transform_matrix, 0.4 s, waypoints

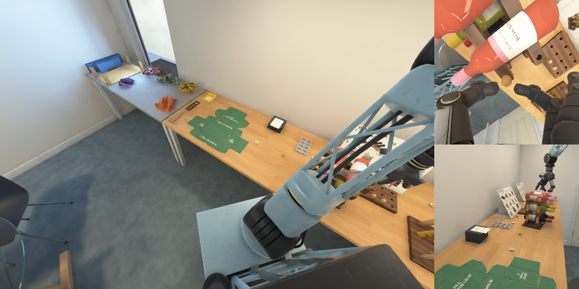R 115 -598 277, -1 0 -100, -12 -99 0, 27, tips 0 -27 158, 30 121 160, 0 24 160, -30 122 160. Base. Camera 14 185 922, 61 -14 -78, -23 -97 0
matrix: 0.992 -0.122 -0.013 0.115 -0.122 -0.993 0.003 -0.598 -0.014 -0.001 -1.000 0.277; gripper: 0.027; thumb: 0.000 -0.027 0.158; index: 0.030 0.121 0.160; middle: 0.000 0.024 0.160; ring: -0.030 0.122 0.160
base: 0.000 0.000 0.000

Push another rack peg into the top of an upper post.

matrix: 0.992 -0.122 -0.013 0.115 -0.122 -0.993 0.003 -0.598 -0.014 -0.002 -1.000 0.276; gripper: 0.019; thumb: 0.000 -0.022 0.158; index: 0.030 0.124 0.158; middle: 0.000 0.019 0.160; ring: -0.030 0.124 0.157
